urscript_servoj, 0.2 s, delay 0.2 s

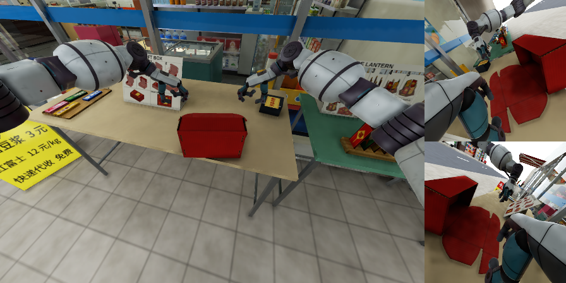R joints 105 39 -68 67 111 -74 -59, 871 -194 938, -2 9 -100, 16 98 9, 30, tips 24 24 134, 23 95 140, 8 55 93. L joints 120 39 -96 64 132 -66 -68, 875 189 935, -3 -9 -100, -12 99 -9, 29, tips 24 -25 133, 23 -95 140, 9 -54 93. Torso joints 397. Base. Head 0 48. Camera 228 0 1345, 67 0 -74, 0 -100 0
servoj([1.8394, 0.6777, -1.1946, 1.1637, 1.9367, -1.2963, -1.0259]) # right
rq_move(191) # right
set_thumb([0.024, 0.024, 0.134]) # right
set_index([0.023, 0.095, 0.140]) # right
set_middle([0.008, 0.055, 0.093]) # right
servoj([2.0886, 0.6754, -1.6776, 1.1219, 2.3051, -1.1466, -1.1804]) # left
rq_move(192) # left
set_thumb([0.024, -0.025, 0.133]) # left
set_index([0.023, -0.095, 0.140]) # left
set_middle([0.009, -0.054, 0.093]) # left
set_torso([0.397])
set_base([0.000, 0.000, 0.0000])
set_head([0.0003, 0.8369])

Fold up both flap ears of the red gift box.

servoj([1.8017, 0.6091, -1.1829, 1.0389, 1.9253, -1.3342, -1.2066]) # right
rq_move(223) # right
set_thumb([0.024, 0.035, 0.132]) # right
set_index([0.025, 0.082, 0.135]) # right
set_middle([0.008, 0.054, 0.088]) # right
servoj([2.0115, 0.6055, -1.6357, 0.9918, 2.2906, -1.2038, -1.3436]) # left
rq_move(221) # left
set_thumb([0.024, -0.034, 0.133]) # left
set_index([0.025, -0.082, 0.135]) # left
set_middle([0.009, -0.054, 0.087]) # left
